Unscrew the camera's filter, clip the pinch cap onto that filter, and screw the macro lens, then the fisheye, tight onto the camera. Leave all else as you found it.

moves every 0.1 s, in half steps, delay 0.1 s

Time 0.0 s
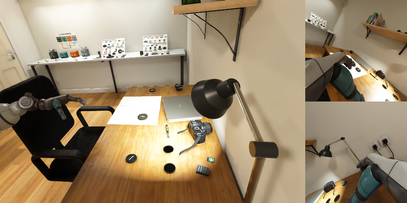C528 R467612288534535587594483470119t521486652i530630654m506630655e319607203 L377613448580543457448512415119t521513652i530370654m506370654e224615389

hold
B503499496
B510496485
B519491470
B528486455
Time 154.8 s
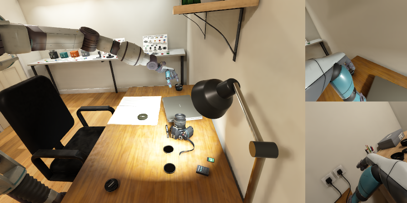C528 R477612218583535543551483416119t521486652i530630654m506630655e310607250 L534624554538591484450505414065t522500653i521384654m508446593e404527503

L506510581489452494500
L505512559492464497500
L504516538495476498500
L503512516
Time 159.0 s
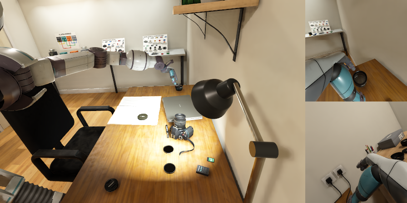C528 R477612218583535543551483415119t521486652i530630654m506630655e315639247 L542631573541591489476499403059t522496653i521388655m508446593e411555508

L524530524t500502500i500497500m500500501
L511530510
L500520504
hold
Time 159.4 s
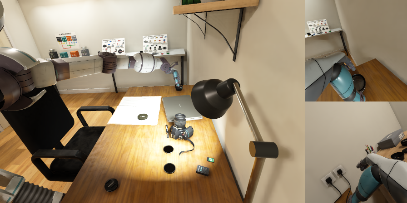C528 R477612218583535543551484415119t521486652i530630654m506630655e315639247 L548638579538592490477499403058t522496653i522388655m508446593e425563498

hold
hold
hold
hold
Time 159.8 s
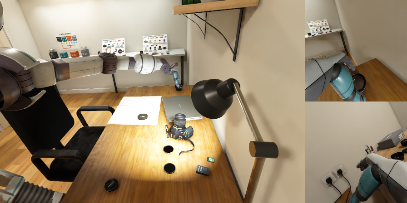C528 R477612218583535543551484415119t521486652i530630654m506630655e315639247 L548638579538592491477500403059t522496653i522388655m508446593e425562498

L500508500t500497500i500502500
L500516500t500494500i500506500
L500522500t500491500i500509500
L498522501t500490500i500510500
L498518501t500490500i500510500
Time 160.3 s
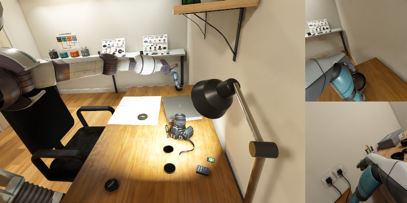C528 R477612218583535543551484415119t521486652i530630654m506630655e315639247 L548641579538592491477500403048t522489653i522395655m508446593e426565497

L500512500t500501500i500501500
Lt499499500i500503500m500500498
Lt500494499i501507499m500501496
Lt500491499i501510499
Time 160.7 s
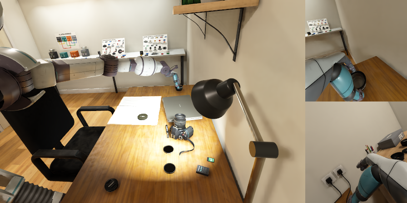C528 R477612218583535543551483415119t521486652i530630654m506630655e315639247 L548643579538592491477500403043t521486654i521399655m508446592e427566496

Lm500500496
Lt501487499i501513499m500500496
Lm500500496
Lm500500496
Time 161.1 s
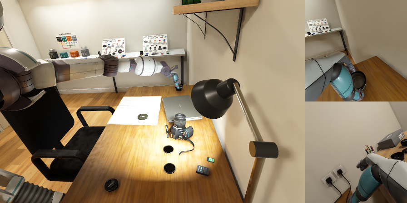C528 R477612218583535543551483415119t521486652i530630654m506630655e315639247 L548643579538592491477500403041t522484653i522400654m509446586e427566496

L500498500m500500496
L499484498
L499470494m500500497e483470516
L495460474500498500500
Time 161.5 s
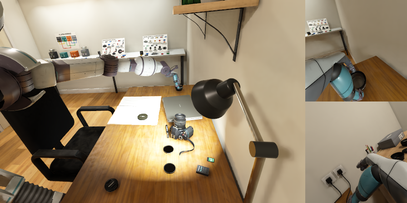C528 R477612218583535543551483415119t521486652i530630654m506630655e315639247 L548642578538592491477500403041t522484653i521400654m509446582e425563498

L488460449499496503500m500499498
L483462420499496503500
L482462403499496503500m500498498
L479464386497496503500
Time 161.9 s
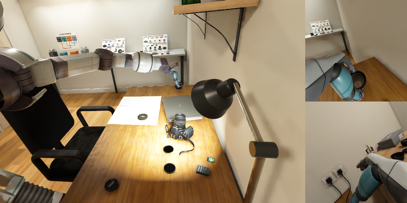C528 R477612218583535543551483415119t521486652i530630654m506630655e315639247 L546634566537592492480500402041t522485653i521401654m509445580e413554507

L479464376496496502500e451464527
L478466369495494502500
L477468368495494504500
L479472367496496506500e485484507
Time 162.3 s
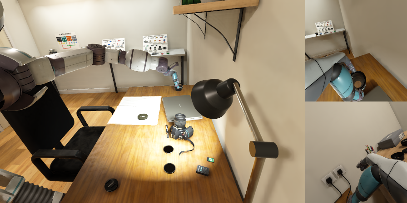C528 R477612218583535543551483415119t521486652i530630654m506630655e315639247 L541627541537593492484498401042t521485653i521401654m509444578e404548511

L479472367496496506500e495482502
L479472367495494504500e500486500
L479472367495494504500e507486497
L479472367498496505500e515488493
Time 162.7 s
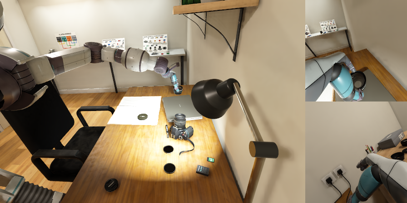C528 R477612218583535543551484415119t521486652i530630654m506630655e315639247 L536622514536593493489496401042t522485653i521401654m509444578e403545512

L479470367498496505500e524488489
Re501504497 L478474365496494506500e533490485
L479474367496494506500e542488481
L478474365498494505500e546488479
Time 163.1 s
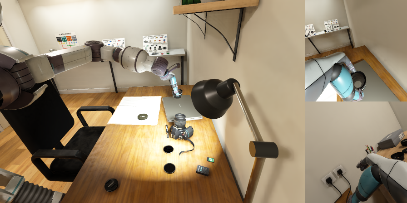C528 R477612218583535543551484415119t521486652i530630654m506630655e315639247 L532617487534594493493495400042t522485653i521401654m509444578e409543509

L479468367497494503500e550486475
L478476369496494506500e557490470
L482470374e562486463
L482476383498496505500e559490465
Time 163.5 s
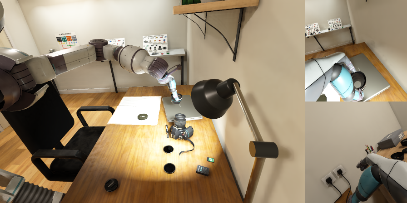C528 R477612218583535543551483415119t521486652i530630654m506630655e315639247 L527611461533594493497493400042t521485653i521401654m509444578e419541503

L482480394498496505500e558494463
L485480408498496505500e553490463
L487480418497496503500e548492465
L491486432e538492472
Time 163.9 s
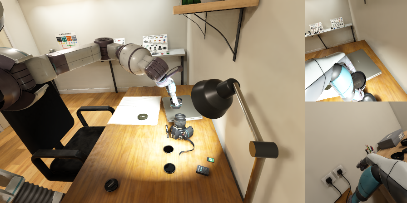C528 R477612218583535543551484415119t521486652i530630654m506630655e315639247 L524607442531595493500493400042t521485653i521401654m509444578e427540498

L492498449499498503500
L498502470
L497518488
L499514498
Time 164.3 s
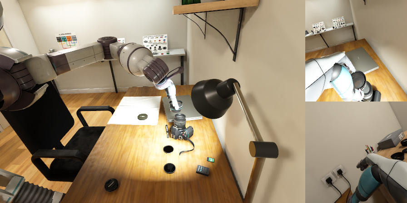C528 R477612217583535543551484415119t521486652i530630654m506630655e315639247 L522607431530595493502492400042t521485653i521401654m509444578e434540493

hold
hold
hold
L502498499
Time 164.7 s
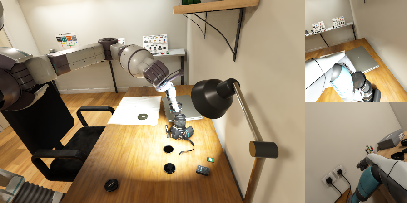C528 R477612218583535543551483415119t521486652i530630654m506630655e315639247 L522608431530595493502492400042t521485653i521401654m509444578e434540493

L506500499
L509504500
L510504498499500498500
L510504498
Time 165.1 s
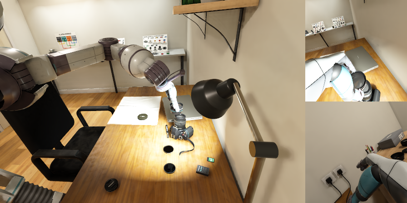C528 R477612218583535543551483415119t521486652i530630654m506630655e315639247 L523609431530595493502492400042t522485653i521401654m509444578e435541492

L508502499499500498500
L509504500499500498500
L509504500
L510504498499500498500
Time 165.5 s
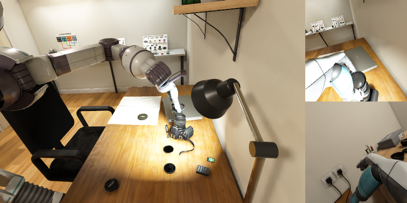C528 R477612218583535543551483415119t521486652i530630654m506630655e315639247 L525610431531595492502491400042t522485653i521401654m509444578e435541492

L510502498
L508504499497500499500
L506504499
L504506500499500498500
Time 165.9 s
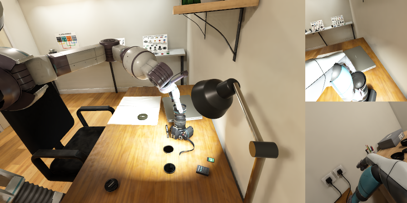C528 R477612218583535543551484415119t521486652i530630654m506630655e315639247 L527611430532594491502490401042t521485653i521401654m509444578e436542491

L504506498
L502508499
L502508499e505498496
L500508500e500498500
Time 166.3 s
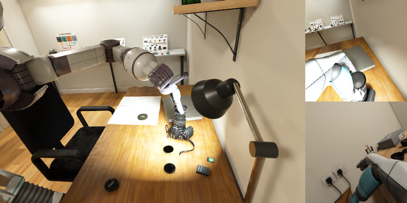C528 R477612218583535543551484415119t521486652i530630654m506630655e315639247 L528613430533594491501490400042t521485653i521401654m509444578e437543491

L499508498e500500500
L497506499
L497506499
L500498500
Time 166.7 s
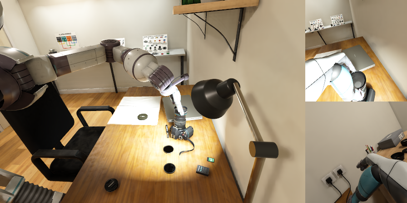C528 R477612218583535543551483415119t521486652i530630654m506630655e315638247 L528614430533594491501490400042t522484653i521401654m509444578e437543491

hold
Lt499488499
hold
hold
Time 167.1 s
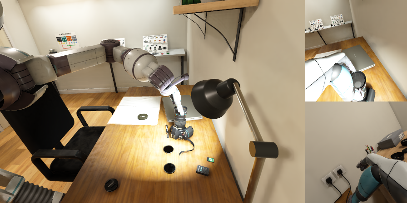C528 R477612218583535543551484415119t521486652i530630654m506630655e315639247 L528614430533594491501490401042t522484653i521401654m509444578e437543491

hold
L498500501498518496500
L497502503496538495500
L497504508495564494500e424500559
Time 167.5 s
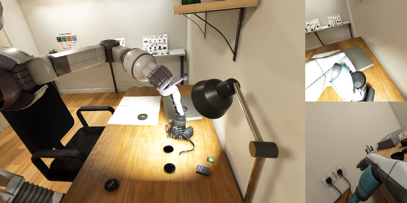C528 R478612217583535543551484415119t521486652i530630654m506630655e315638247 L528614430533594486489489401041t521484653i521400654m509444578e433543494

L500504509494582492500
L500504509493592490500e391506569
L501504508491592489500e399504557
L502504505491588491500e413500546
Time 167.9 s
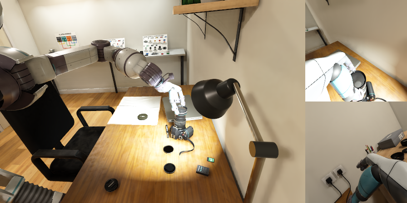C528 R477612218583535543551483416119t521486652i530630654m506630655e315638247 L529614431523591466435488425041t522484653i522400654m509444578e414543506

L502504505491582491500e435496532
L502504504491574491500
L503504503492562493500e473494512
L503504503493554494500
